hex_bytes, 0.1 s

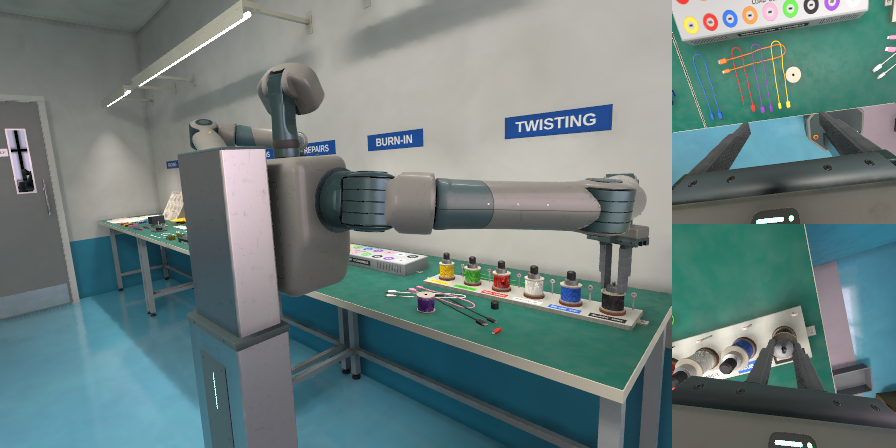R 712 368 981, 0 100 1, 31 0 -95, 33. L -140 173 1500, 0 100 0, 68 0 -74, 128. Base. Camera 456, -1 16 99, 100 6 0

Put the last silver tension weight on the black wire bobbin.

800800800800800800A57800800800800800800000800800800
